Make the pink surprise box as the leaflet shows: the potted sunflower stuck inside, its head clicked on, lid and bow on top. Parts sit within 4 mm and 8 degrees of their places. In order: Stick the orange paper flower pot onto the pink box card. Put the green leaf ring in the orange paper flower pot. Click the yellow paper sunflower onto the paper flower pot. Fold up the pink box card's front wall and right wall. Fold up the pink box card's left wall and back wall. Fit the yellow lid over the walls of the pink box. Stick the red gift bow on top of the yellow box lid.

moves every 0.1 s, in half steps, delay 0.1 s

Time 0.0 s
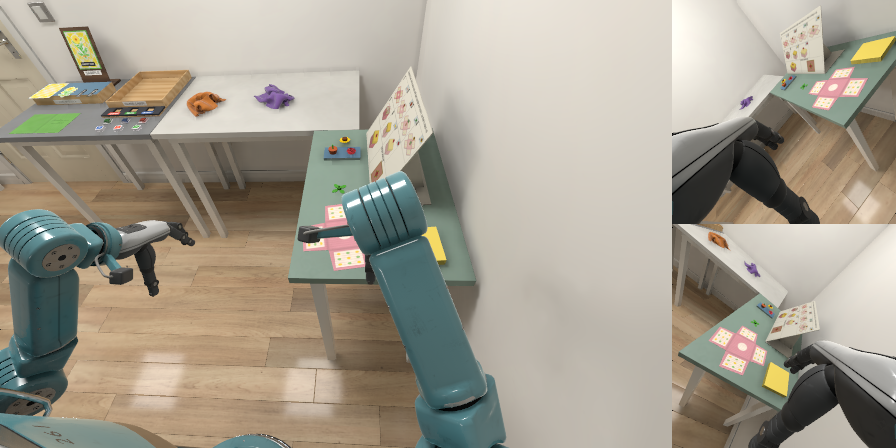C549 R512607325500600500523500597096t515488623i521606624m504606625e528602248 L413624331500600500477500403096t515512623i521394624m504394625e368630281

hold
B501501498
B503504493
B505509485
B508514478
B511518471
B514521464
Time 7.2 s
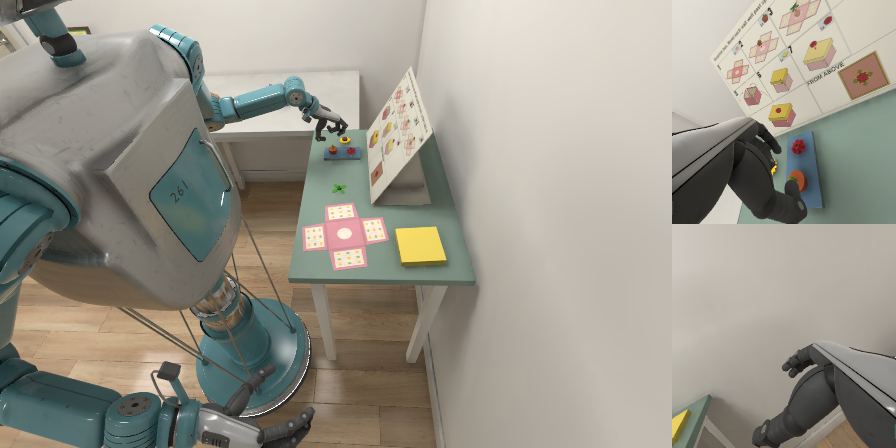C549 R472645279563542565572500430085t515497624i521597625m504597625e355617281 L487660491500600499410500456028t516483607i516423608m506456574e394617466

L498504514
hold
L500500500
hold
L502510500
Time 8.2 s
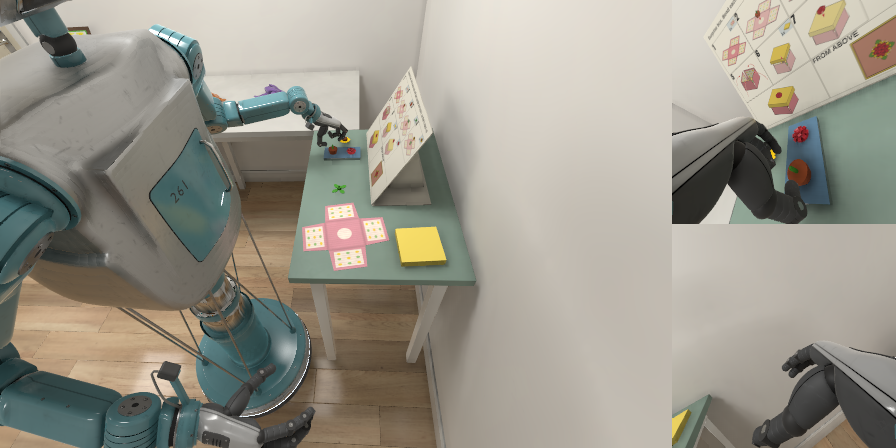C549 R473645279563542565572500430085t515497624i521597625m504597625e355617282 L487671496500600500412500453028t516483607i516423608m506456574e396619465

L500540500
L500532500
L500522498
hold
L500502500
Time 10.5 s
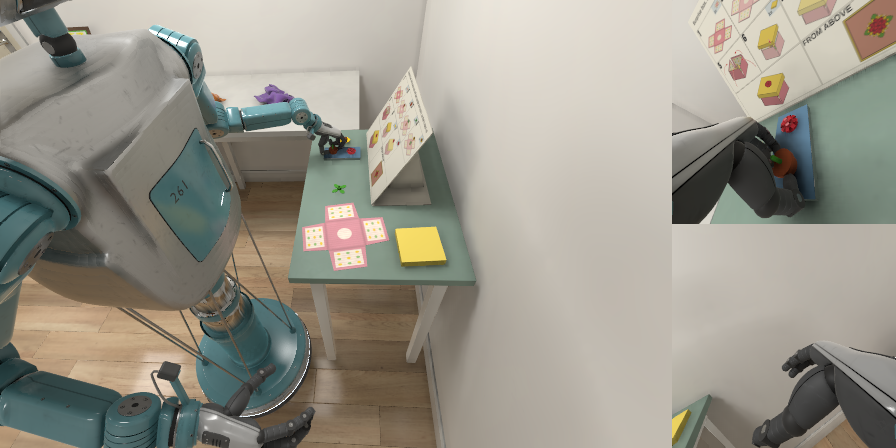C549 R473645279563542565572500430085t515497624i521597625m504597625e355617281 L487679496500600500412500453016t517476606i518433607m506456568e397621462

Lm500500497
hold
Lt500498499m500500497
L500490500
L500470498
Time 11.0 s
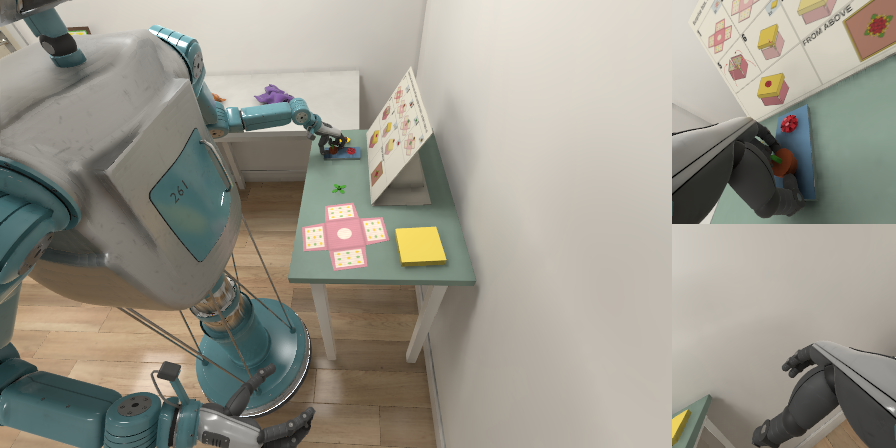C549 R473645279563542565572500430085t515497624i521597625m504597625e355617282 L487679496500600500412500453016t517475606i518432608m506456564e397621462

L502458486500504500500i500505498m500499499
L504458466500512500500
L506470440500518500500
L507488410500526500500
L509498392500532500500
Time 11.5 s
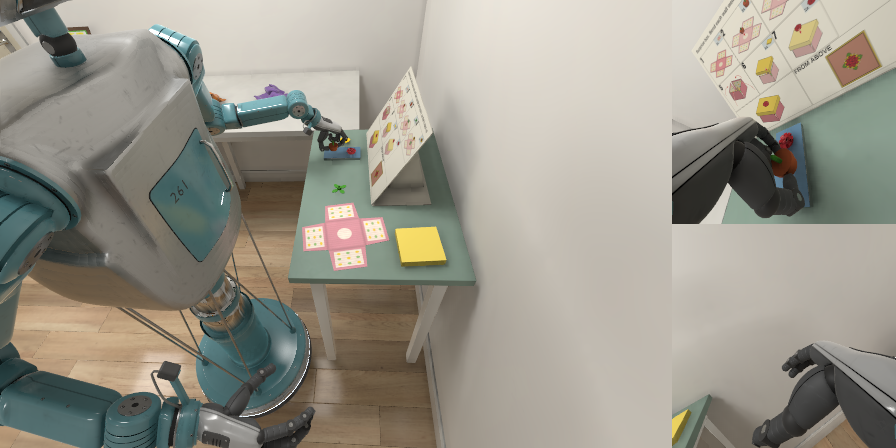C549 R473645279563542565572500430085t515497624i521597625m504597625e355617282 L488670486500600500407500463016t517475606i517432608m506455563e395619463

L509502384500536502500
L511504382500536502500
L511502382498536500500
L511502380498536500500
L511502380498536500500
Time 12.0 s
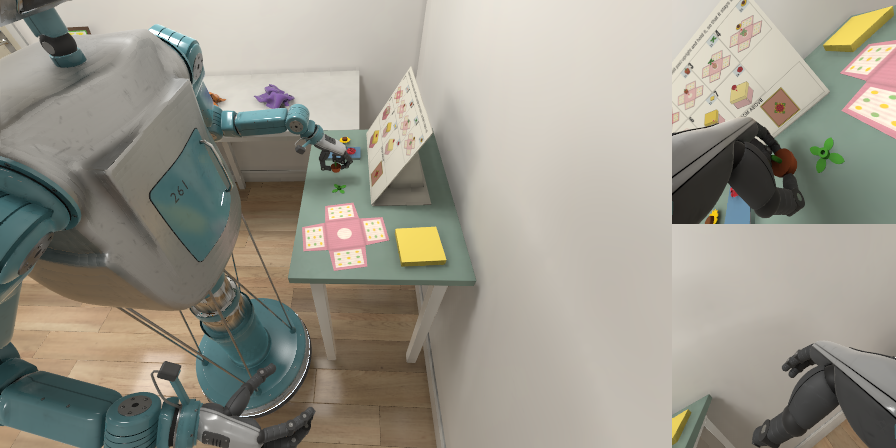C549 R473645279563542565572500430085t515497624i521597625m504597625e355617282 L491671455500600501400500495016t517475606i517432608m506455563e395622460

L511502382498536500500
L511502384498536500500
L511502382500536500500
L511502382500536500500
L509502386498536500500
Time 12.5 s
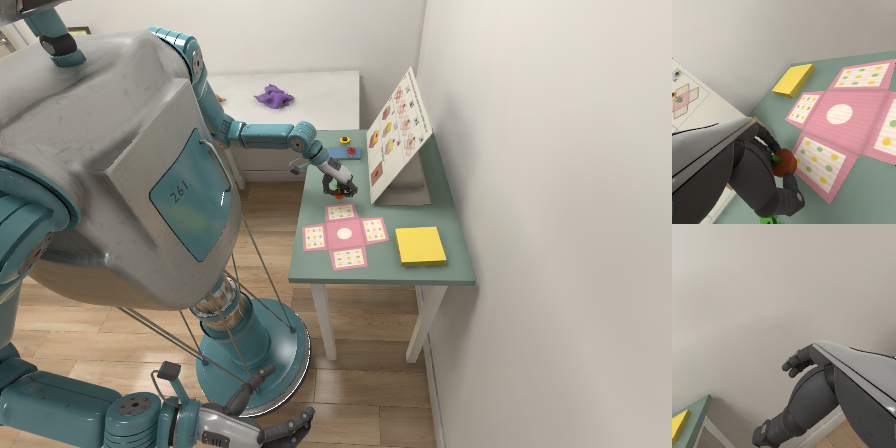C549 R473645279563542565572500430085t515497624i521597625m504597625e355617282 L494671422500600501404499528016t517475606i517432608m506455563e403626456

L509502394498532500500
L509504406498528500500
L506512428498522500500
L504520454498514500500
L502528480500506500500
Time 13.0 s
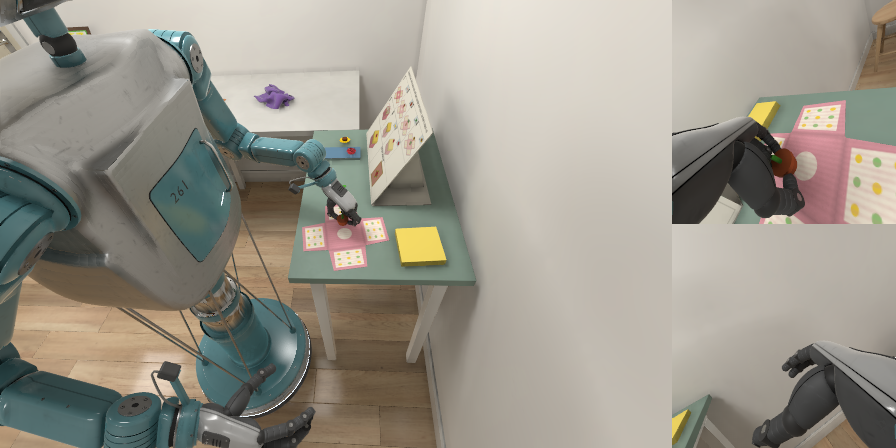C549 R473645279563542565572500430085t515497624i521597625m504597625e355617282 L497673398500600500415500552016t517475606i517432608m506455563e414630448

L500524494
L500514500
L500504500
hold
hold
L502508500
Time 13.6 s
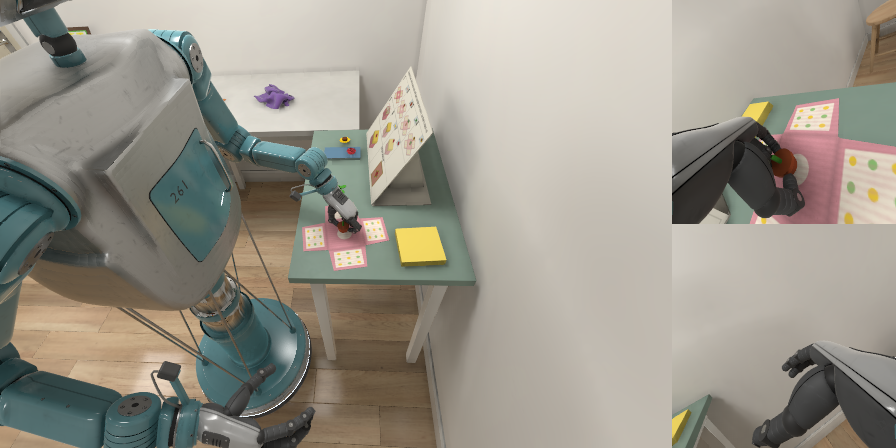C549 R473645279563542565572500430085t515497624i521597625m504597625e355617282 L497677396500600500415500553016t517475606i517432608m506455563e415631446

L504516500498500500500
L504518500e498502492
L502514500
L500512500t499498499
L500510500
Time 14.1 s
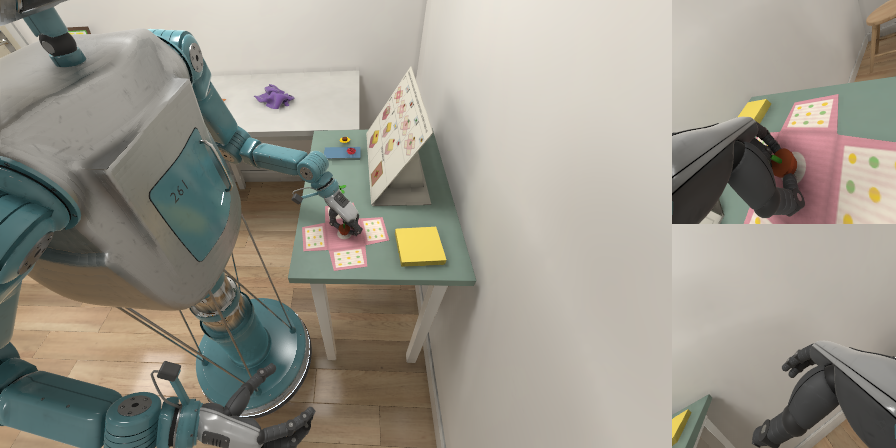C549 R473645279563542565572500430085t515497624i521597625m504597625e355617281 L498681396500600500415500553016t517475606i517432608m506455563e415631445

L500508500
L500508500
hold
hold
hold
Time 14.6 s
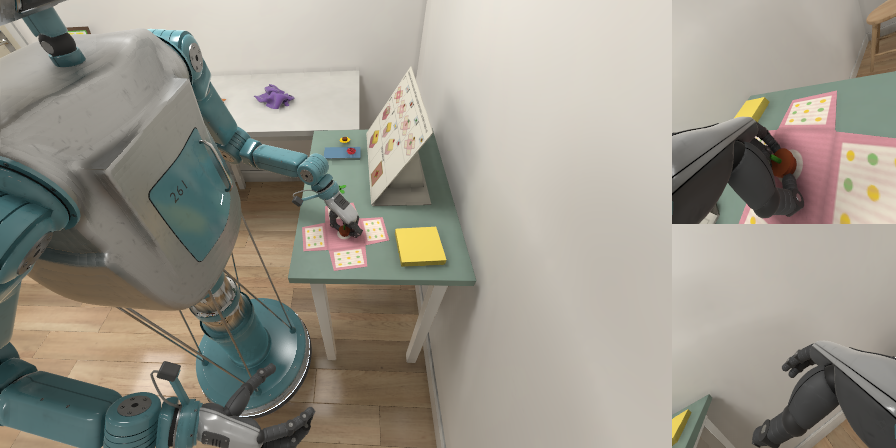C549 R472645279563542565572500430085t515497624i521597625m504597625e355617281 L498682396500600499415500553016t517475606i517433607m506455563e415632444

L498500500t500499500i501502500
L498498500t500499500i500500501
Lt500501500i500499500
Lt500502500i500499499
Lt500503499i500499499
L500496500t499503500i499498500
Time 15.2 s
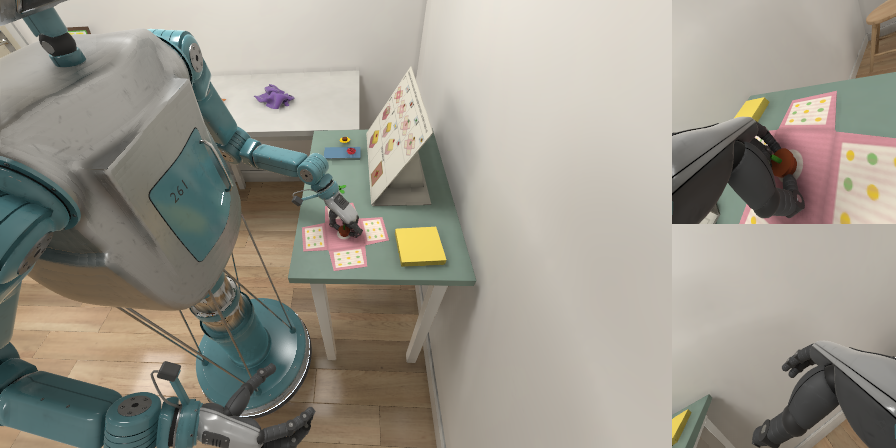C549 R473645279563542565572500430085t515497624i521597625m504597625e355617281 L497682396500600500415500553019t517477607i517430608m506455563e415632444

L500480500t498508501i498492500m500501504
L500464502t499506501i499493500m500502507
L500450508t500504500m500502508
L500446520500496500500m500500506
L498460550500490500500m500499504
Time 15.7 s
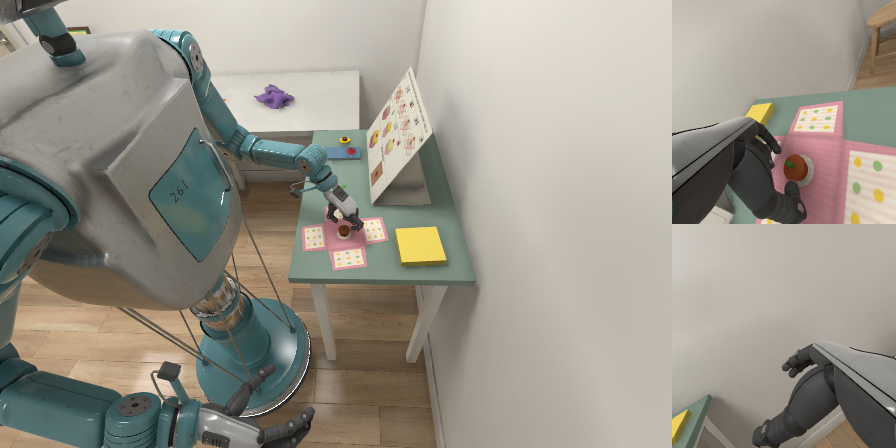C549 R473645279563542565572500430085t515497624i521597625m504597625e355617281 L497674397500600500415500553028t516484607i516423607m506457570e415631446

L492480578500484500500m500499503
R500500502 L491492600500478500500
L491496612500476500500
L491498618500476500500e456472542
L491500616500476500500
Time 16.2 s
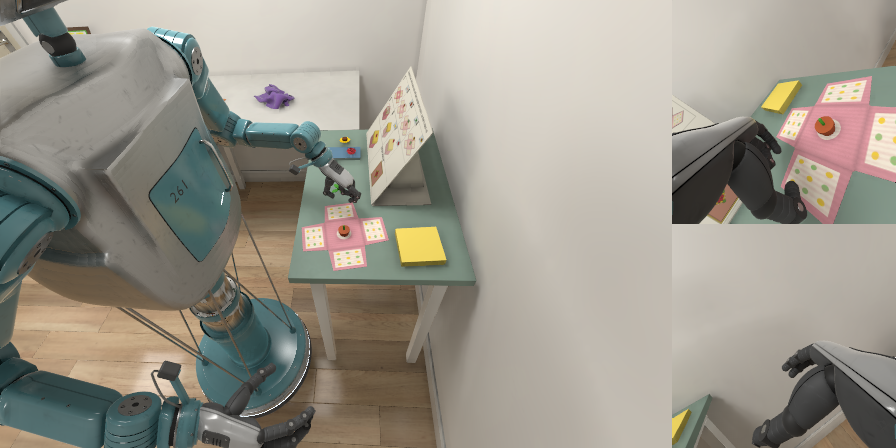C549 R473645279563542565572500430085t515497624i521597625m504597625e355617282 L495669422500600499407501537029t516484607i516423607m506456574e408625457

L491500604502478500500
L493498588502482500500
L494500566500486500500
L496500544500490500500
L498500522
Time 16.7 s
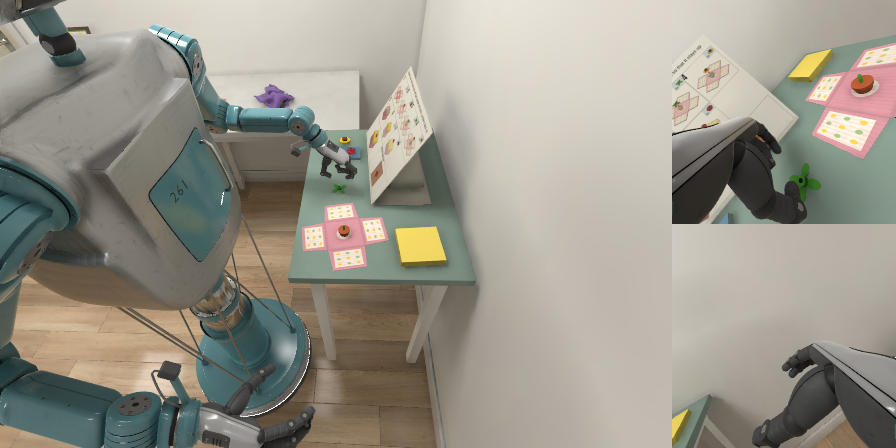C549 R473645279563542565572500430085t515497624i521597625m504597625e355617282 L493669445500600499402501521029t516484607i516423607m506456574e399619465

hold
hold
hold
L500522498502500502500t501495499i501505500
L502542498
L502548498t501495500i501505500
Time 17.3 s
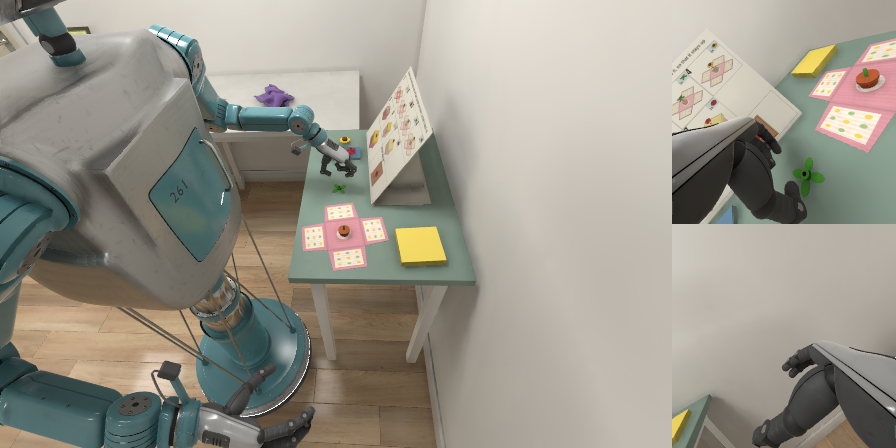C549 R473645279563542565572500430085t515497624i521597625m504597625e355617282 L493671447500600500402500520028t516483607i516424607m506456574e399619466

L502546500500498500500t500497500i500505500
L500540500
L500530500t500498500
L500516498i500501500
Lt500501500i500501500
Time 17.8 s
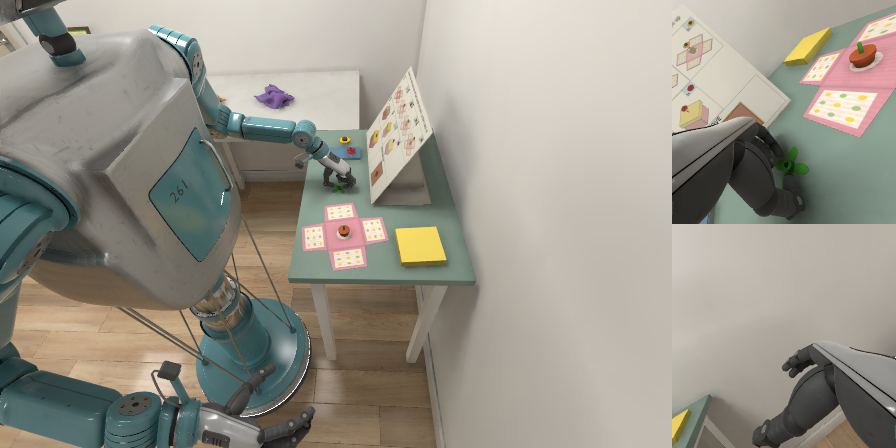C549 R473645279563542565572500430085t515497624i521597625m504597625e355617282 L493682447499600500402499519018t516477606i517431608m506456574e400622462

L500500500t501496499i501506498m500500498
Lt501500500i500501500m500500501
Lt500498500i500502500m500500499
Lt500497500i500503501m500500501
Lt500496500
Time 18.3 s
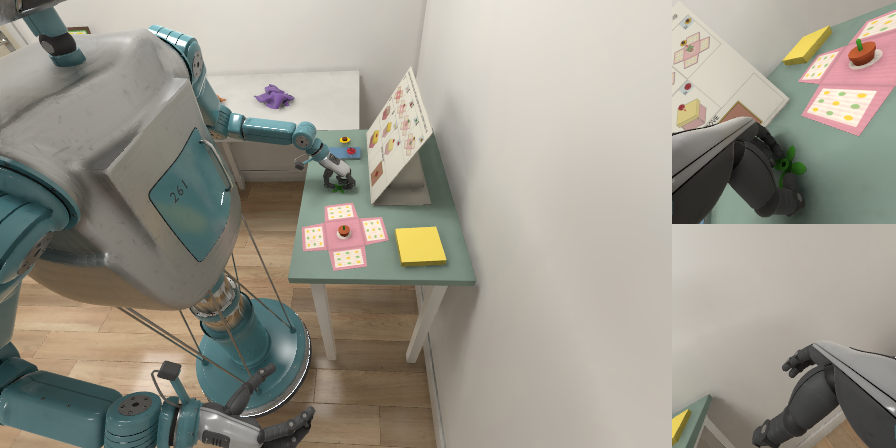C549 R473645279563542565572500430085t515497624i521597625m504597625e355617282 L493683447500600500402500519015t517475606i517434607m506457574e400622462

Lt500496500i500505500
Lt501496500i501505500
Li500505500
Lt500497500i500505500
Lt500501500i500501500
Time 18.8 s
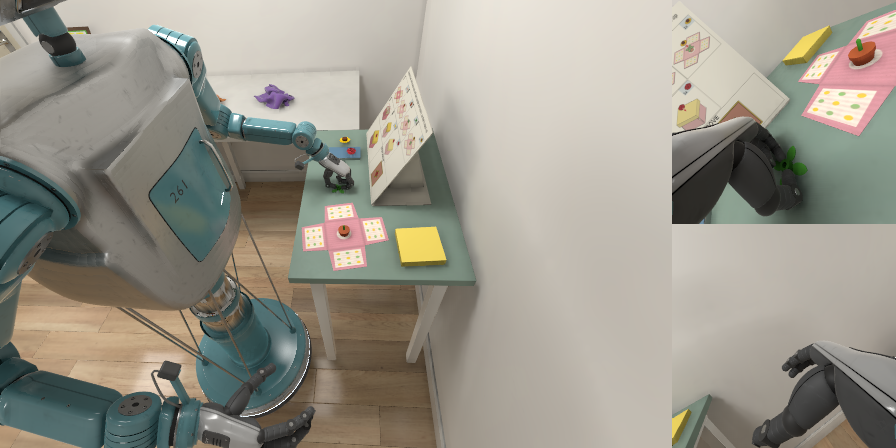C549 R473645279563542565572500430085t515497624i521597625m504597625e355617282 L493683447500600500402499519006t518470606i518440608m506457574e400622462

Lt500499499i501502499m500500499
Lm500500497
Lt500497499i500503499
Li500503499m500500497
Lm500500497
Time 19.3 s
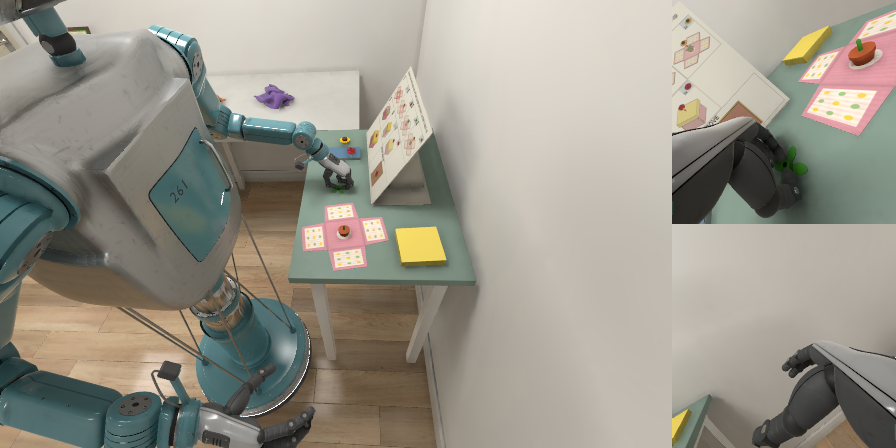C549 R473645279563542565572500430085t515497624i521597625m504597625e355617282 L493683447500600500402499519005t518469606i519442608m506457571e400622462

Lt500498499m500500497
Lt500499500
L500496500
L500480500
L500460500t500499499
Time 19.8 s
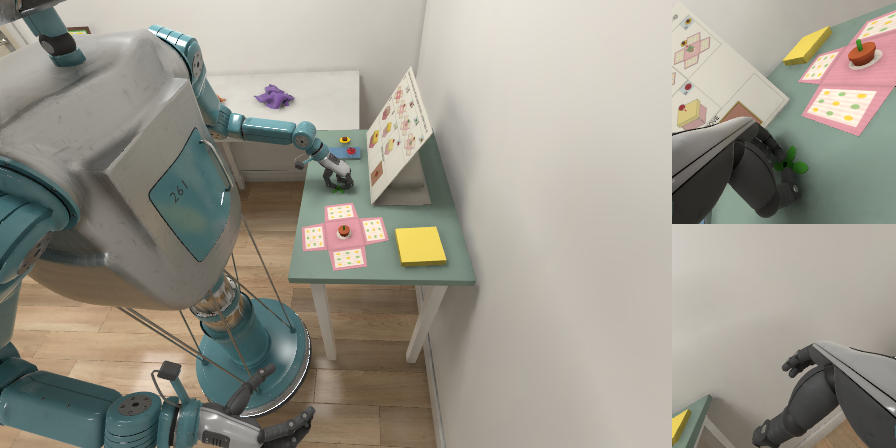C549 R473645279563542565572500430085t515497624i521597625m504597625e355617282 L493682447499600500402499519004t518468607i518442608m506457568e400621462

L500446494500502500500
L502442482500506500500
L504450462500512500500
L506462442500518500500
L507478416500524500500e532516486
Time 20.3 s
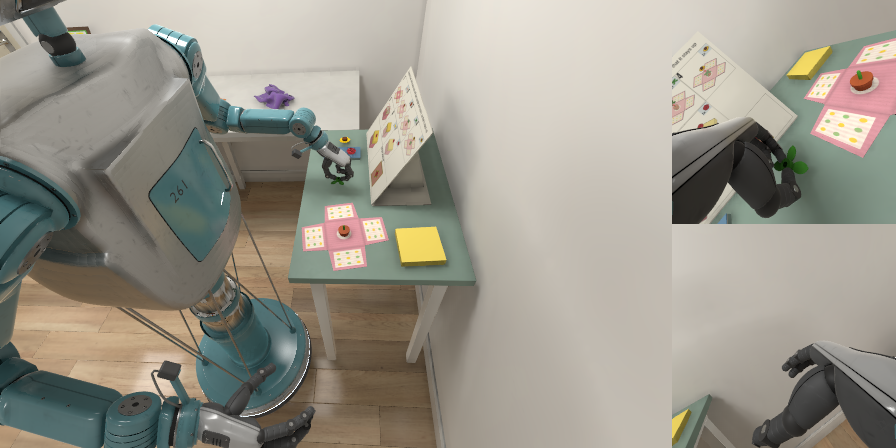C549 R473645279563542565572500430085t515497624i521597625m504597625e355617282 L493669442500600500403500523004t518468606i518442608m506457568e400619465

L509492394500530500500e542524474
L511498384500534500500e550526468
L511498384500534500500
L509500388498532502500
L507502400498530502500
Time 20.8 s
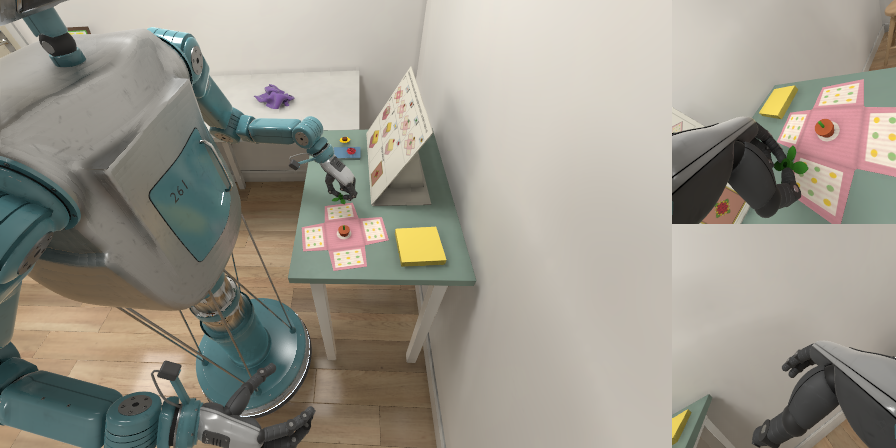C549 R473645279563542565572500430085t515497624i521597625m504597625e355617282 L496666415500600501413499549004t518468606i518442608m506457568e412625459

L506506422500524500500
L504514444498516498500
L502524468498510500500
L502528488
L500518498
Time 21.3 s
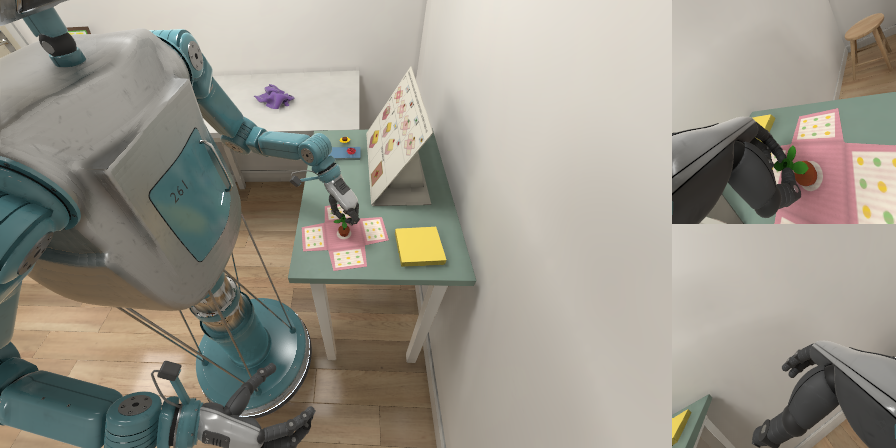C549 R473645279563542565572500430085t515497624i521597625m504597625e355617282 L498670396499600501424499565004t518468606i518442608m506457568e421628451

hold
hold
hold
L500502500
L500506502
L500510502498498498500
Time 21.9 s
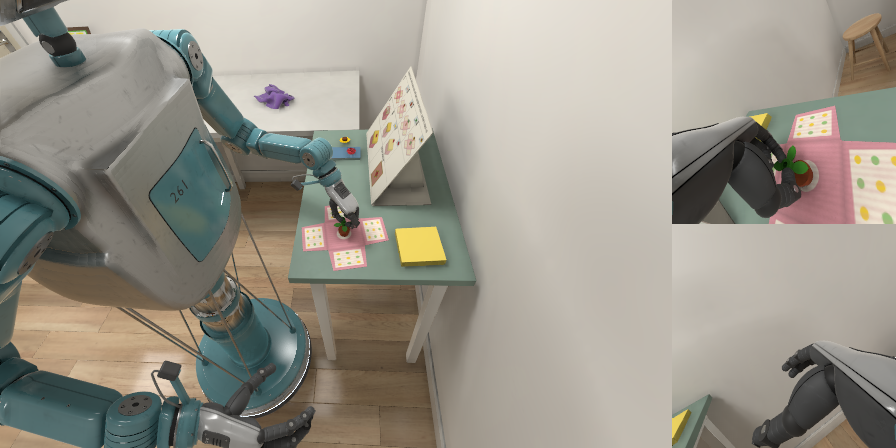C549 R473645279563542565572500430085t515497624i521597625m504597625e355617282 L498672396499600501424499565004t518468606i518442608m506457568e420629451

L500510502
L500508500
L500508500
L500508500
L500508500
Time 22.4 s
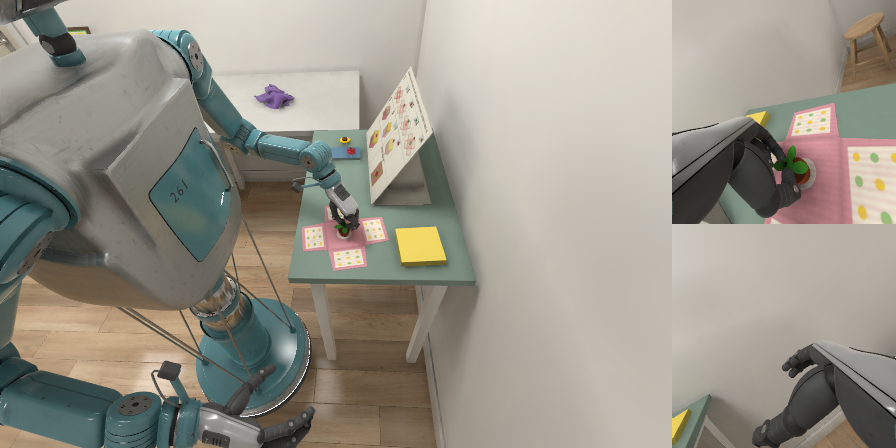C549 R473645279563542565572500430085t515497624i521597625m504597625e355617282 L498674396500600500424500564004t518468606i518442608m506457568e419629450

L500508500
L500508500
L500508500
L500508500
L500508500
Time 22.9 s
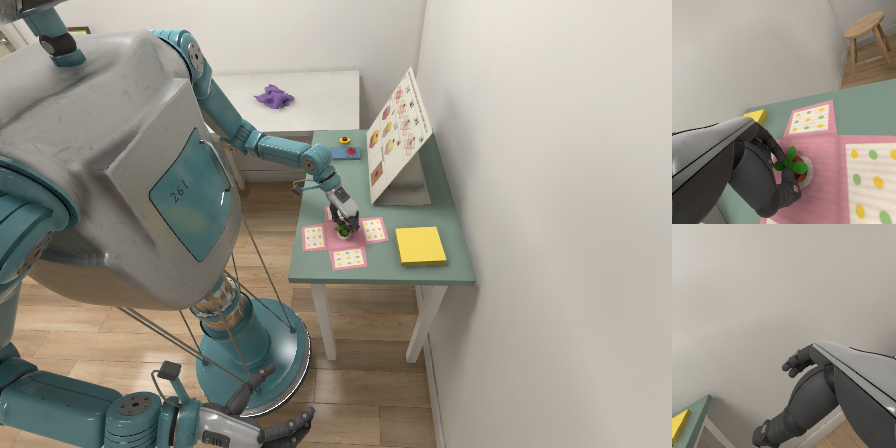C549 R473645279563542565572500430085t515497624i521597625m504597625e355617282 L498676396500600500424500564004t518468606i518442608m506457568e419629450

L500506500
hold
hold
hold
Li500501500
Lt500501500i500499500
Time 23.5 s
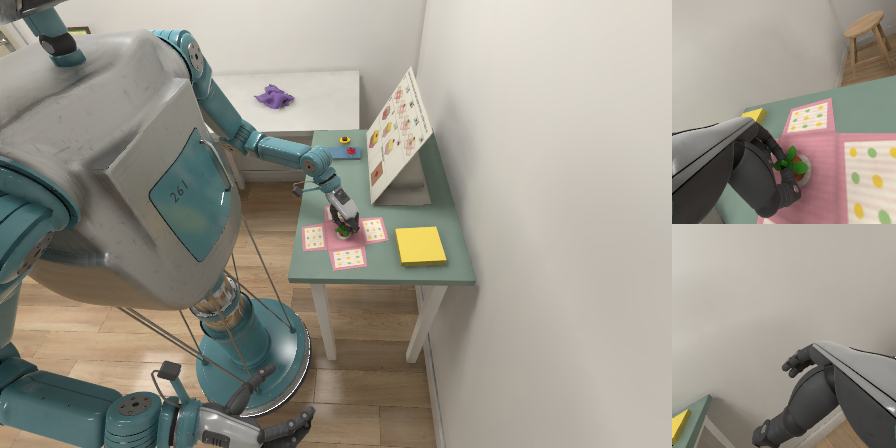C549 R473645279563542565572500430085t515497624i521597625m504597625e355617282 L498678396500600500424500564004t518468606i518442608m506457568e419629450

hold
Lt500503500i500498499
Lt500503501i500498500
Lt499505500i499495500
Lt499507501i499491500m500500503
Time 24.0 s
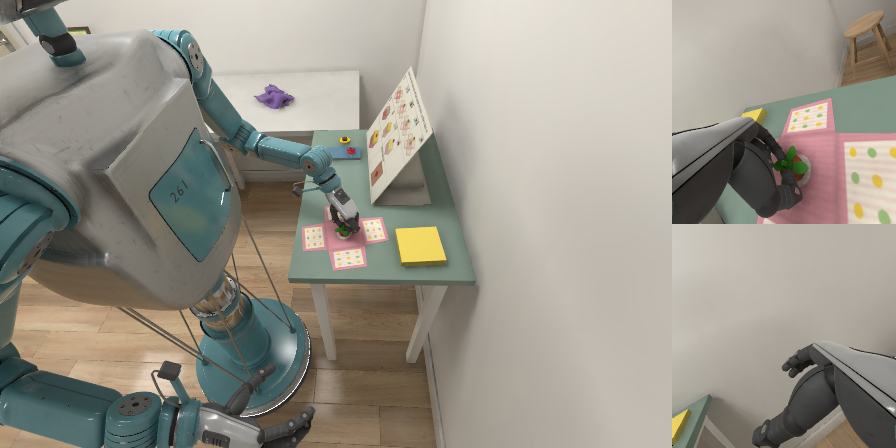C549 R473645279563542565572500430085t515497624i521597625m504597625e355617282 L498678396500600500424500564008t518471607i518439608m506457568e419629450

Lt499505500m500500505
Lt500502500m500500505
hold
Lm500500502
L500498500
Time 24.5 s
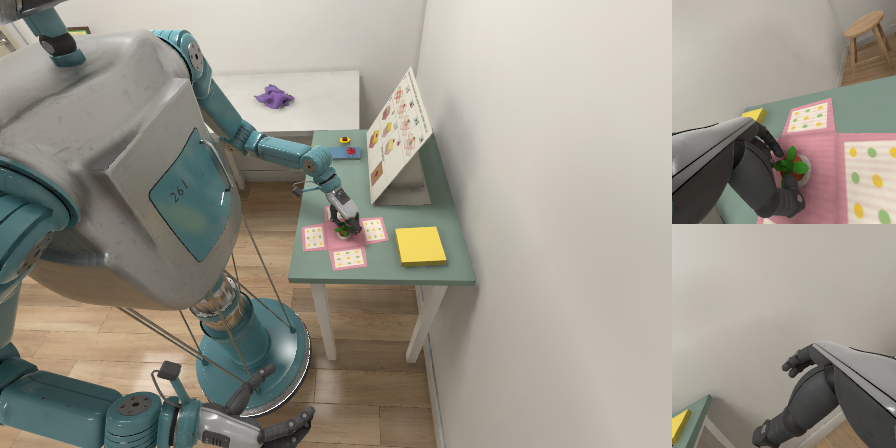C549 R473645279563542565572500430085t515497624i521597625m504597625e355617282 L498678396500600500424500564018t517476607i517430608m506457573e419629450

L500482500
L500460500
L500446508500498500500
L500444520500494500500
L500460548500486500500e488490522
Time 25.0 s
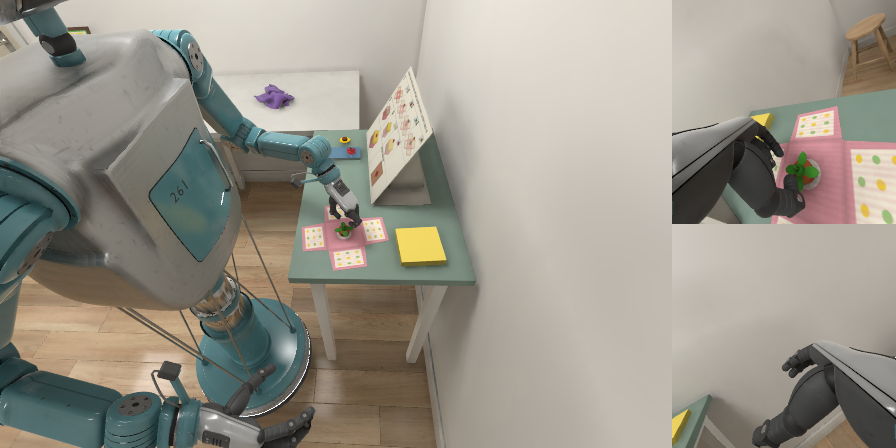C549 R473645279563542565572500430085t515497624i521597625m504597625e355617282 L498669397501600500423501564018t517476607i517430608m506457574e420628452

L500480580500478500500e470486532
L501496606500472502500e458480540
L501502618500468500500
L501504624500464500500
L501504624500464500500
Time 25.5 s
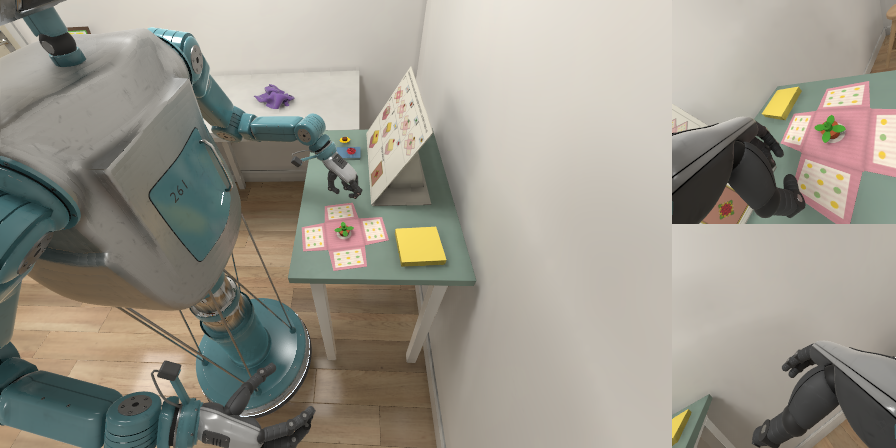C549 R473645279563542565572500430085t515497624i521597625m504597625e355617282 L498665422500600499410501543018t517476607i517430608m506457574e411624461

L501504624502466500500
L501504622502466500500
L501504624502464500500
L501504624500464500500
L501504624500466500500e492492508
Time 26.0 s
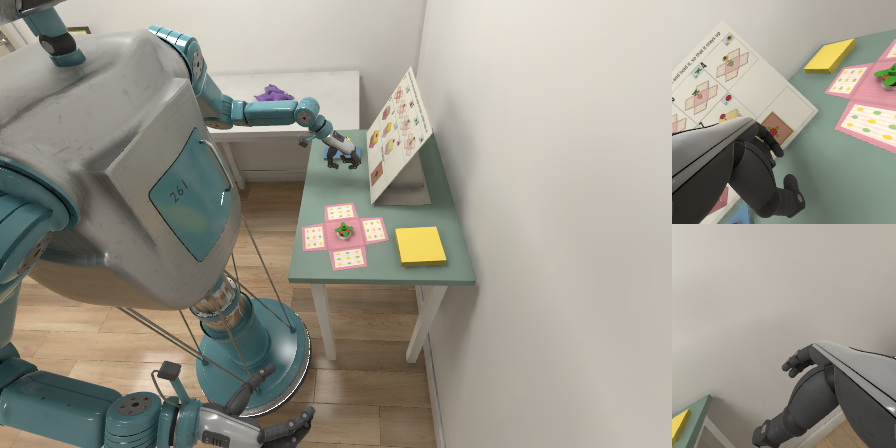C549 R473645279563542565572500430085t515497624i521597625m504597625e355617282 L498666460500600499400500508018t517476607i517430608m506457574e402616469

L501504622502466500500
L501504622502464500500
L501504624502464500500
L501504624502466500500
L503504622502466500500
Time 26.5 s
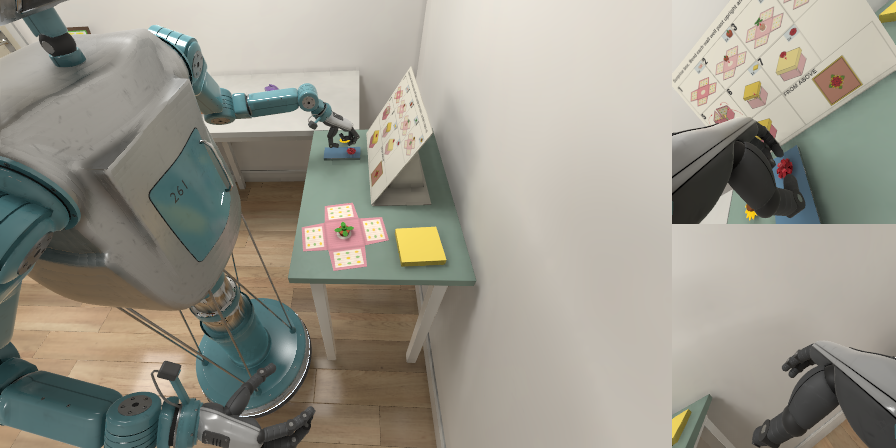C549 R473645279563542565572500430085t515497624i521597625m504597625e355617282 L497667490500600499402500479018t517476607i517430608m506457574e403615471

L503502612500468500500
L501502596500472500500
L500502574502480500500
L500502550502486500500
L500500528502492500500
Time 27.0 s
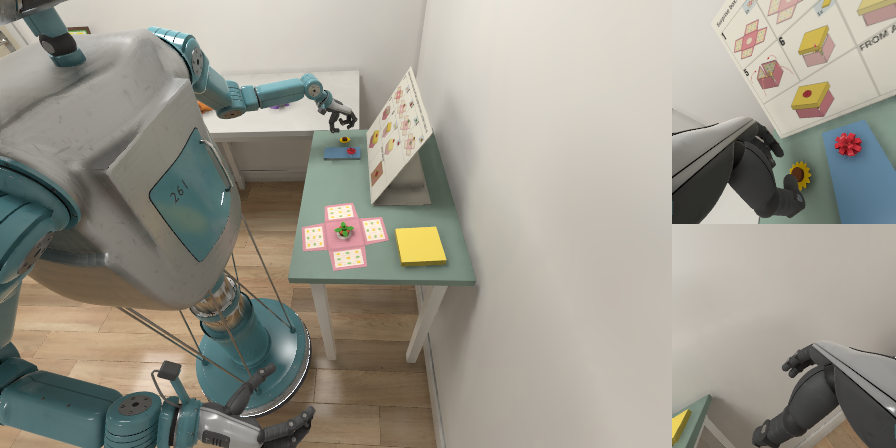C549 R473645279563542565572500430085t515497624i521597625m504597625e355617282 L497668515500600499410500456018t517476607i517430608m506457574e410612475

hold
hold
hold
hold
hold
L504520498
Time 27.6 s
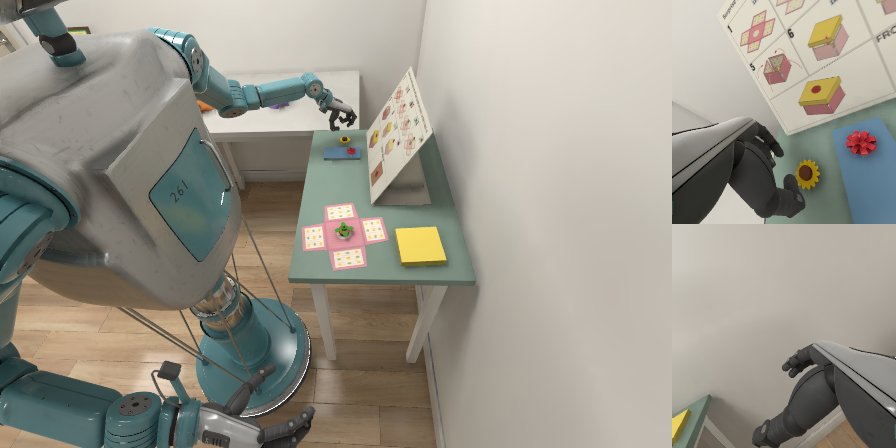C549 R473645279563542565572500430085t515497624i521597625m504597625e355617282 L497668518500600500411500454018t517476607i517430608m506457574e412611475

L506538498500500502500
L504546500
L504542500
L502536500
L500526500
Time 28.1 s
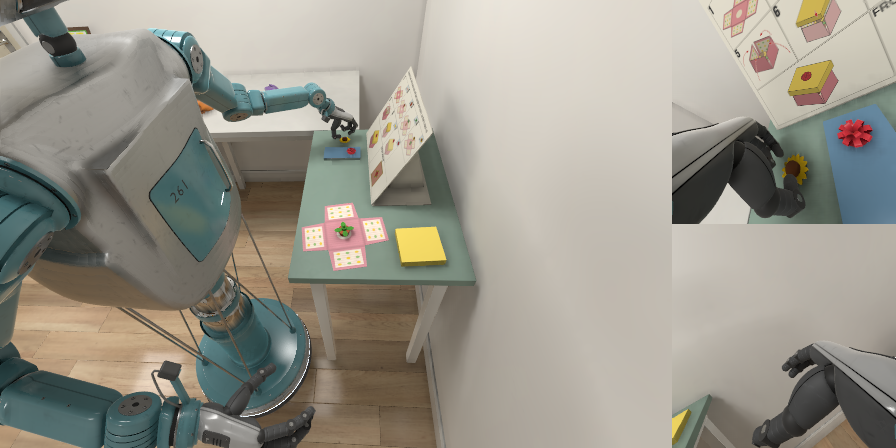C549 R473645279563542565572500430085t515497624i521597625m504597625e355617282 L498677518500600500411500454018t517476607i517430608m506457574e415613473

L500514500
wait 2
Lt500497500i500503500
Lt500495500i500505500
Li500505500
Li501505500
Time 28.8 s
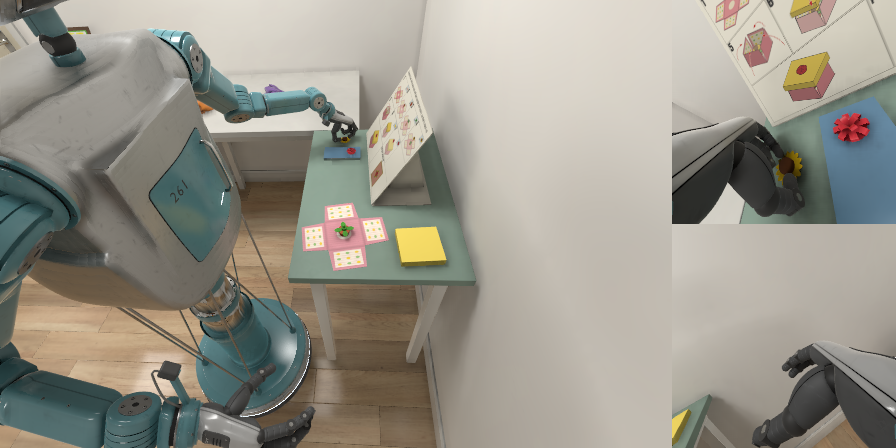C549 R473645279563542565572500430085t515497624i521597625m504597625e355617282 L498680518500600500411500454014t517474607i517433608m506457574e417614472

Lt500498500i501505500
Li500505500
Lt500498500i500505500
Lt500501499i500501499
Lt500498498i500502498m500500498
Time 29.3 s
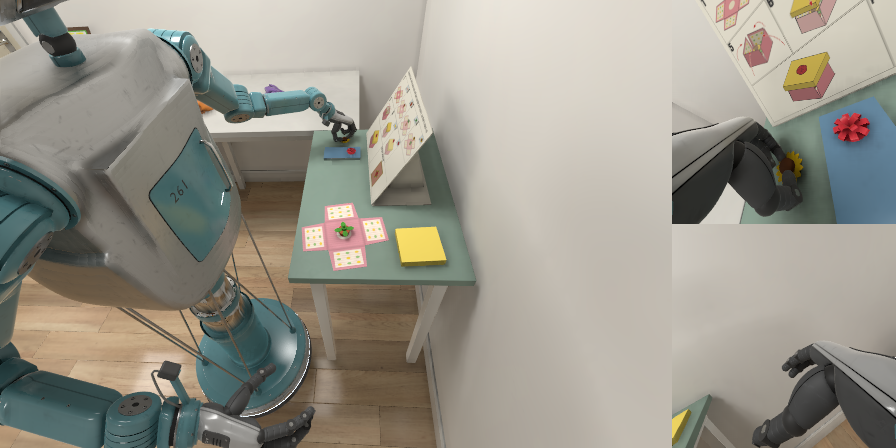C549 R473645279563542565572500430085t515497624i521597625m504597625e355617282 L498680518500600500411500454008t517471607i518439609m506457574e417614472

Lm500500497
Lt501496499i501503499m500500497
Li501504499m500500497
Lt500498499m500500497
Lm500500497
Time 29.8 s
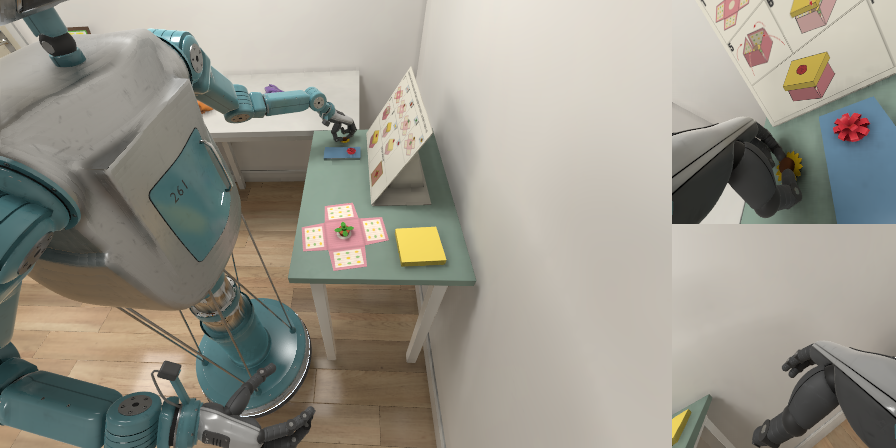C549 R473645279563542565572500430085t515497624i521597625m504597625e355617282 L498680518500600500411500454007t518470607i518439608m506457570e417614472

Lm500500497
L500498500
L500478500
L500456498m500499498
L500444492500502500500
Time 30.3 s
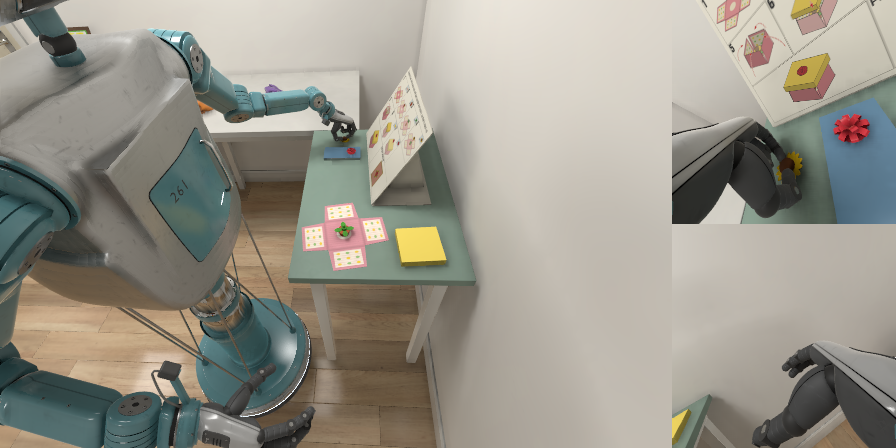C549 R473645279563542565572500430085t515497624i521597625m504597625e355617282 L498678518500600500411500454006t518469606i518440608m506457567e416614472

L498442482500504500500
L500448462500510500500
L500460436500518500500
L499478408500526500500t500498499i500504498
L497494388498530500500
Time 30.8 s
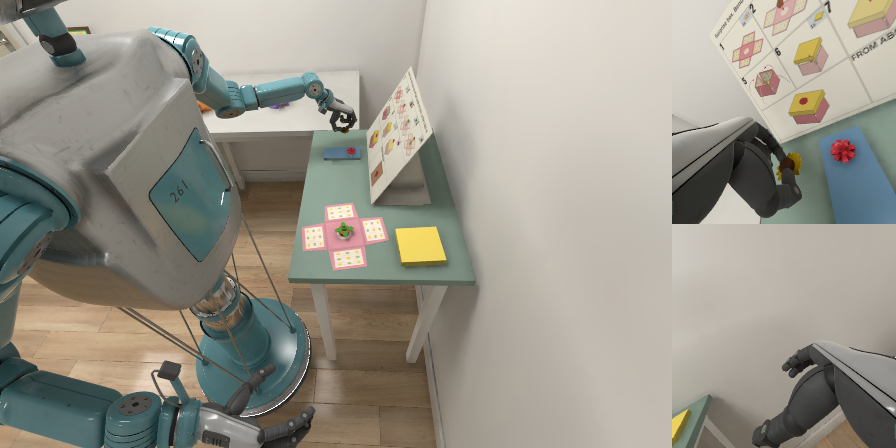C549 R473645279563542565572500430085t515497624i521597625m504597625e355617282 L498664509500600501408500460006t518469606i519440608m506456565e409612475

L497500380498532502500
L497500376498534502500
L499500376498534500500
L499502376498534500500
L499500376500534500500
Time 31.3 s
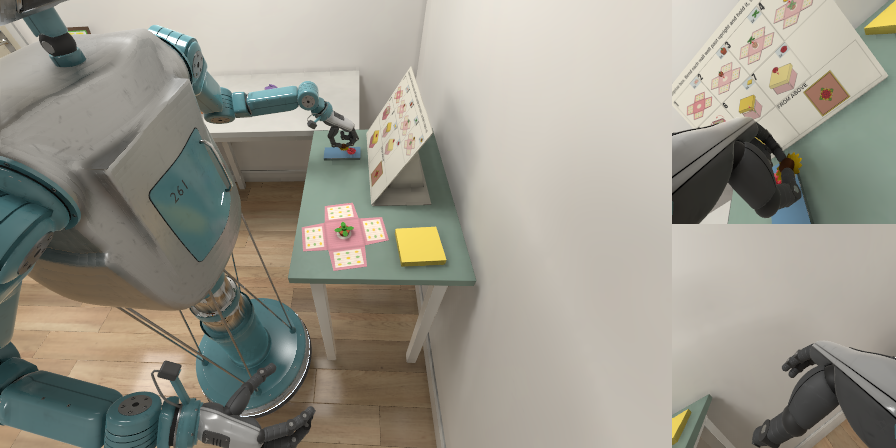C549 R473645279563542565572500430085t515497624i521597625m504597625e355617282 L498663477500600500401500489005t518468606i518440608m506456565e402615471

L497500376498534500500
L497500376498534500500
L499500376498534500500
L499500378498534500500
L499500378498534500500e532526470
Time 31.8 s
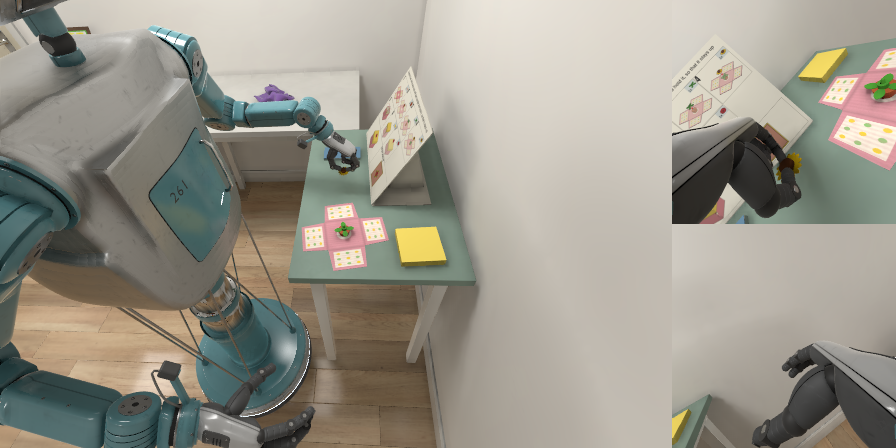C549 R473645279563542565572500430085t515497624i521597625m504597625e355617282 L498663440500600501403500524005t518468606i518441608m506456565e407620466

L497498376500534500500
L497498378500532500500
L499500384498532500500
L499502392498530500500
L499506412498524500500
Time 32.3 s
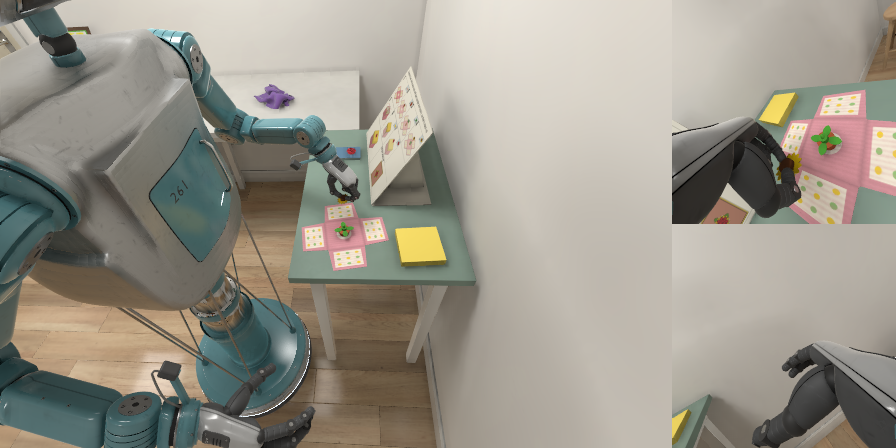C549 R473645279563542565572500430085t515497624i521597625m504597625e355617282 L498663411500600501413499550005t518468606i518441608m506456565e415625458

L500512438498516500500
L498524466500510500500
R500500500 L498528486
L500520498
hold
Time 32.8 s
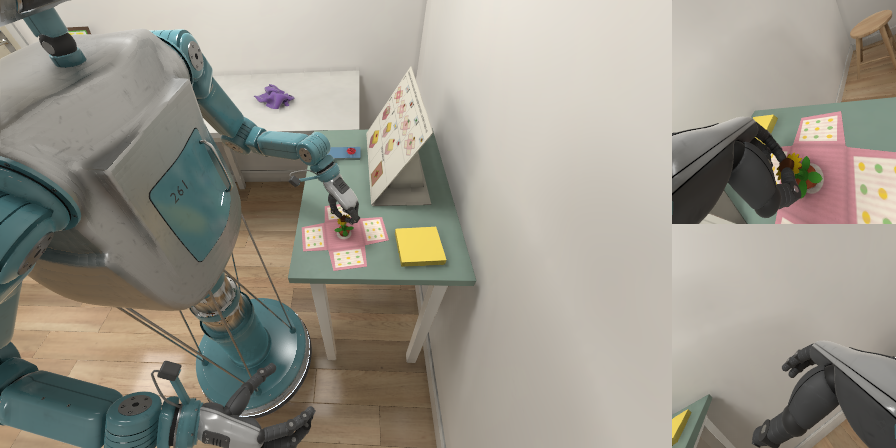C549 R473645279563542565572500430085t515497624i521597625m504597625e355617282 L497668396500600501421499562005t518468606i518441608m506456565e420628451

hold
hold
L498504502498500500500
L498510502
hold
